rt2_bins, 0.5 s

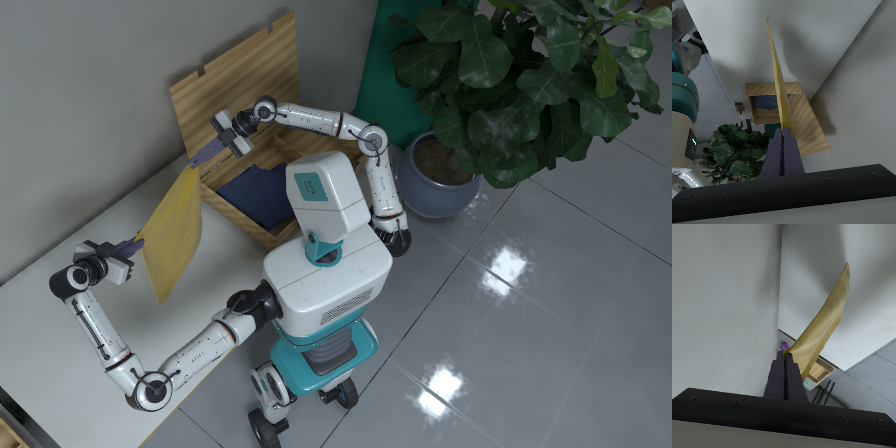R 471 185 1326, 15 78 -61, -81 -26 -52, 3. L 328 412 1276, 48 -68 -56, 83 55 4, 3. Base. Camera -505 532 2528, 42 -40 -82, -54 -83 13

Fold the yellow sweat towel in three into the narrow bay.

0 134 115 134 126 126 124 255 149 117 139 158 123 127 255 128 128 128
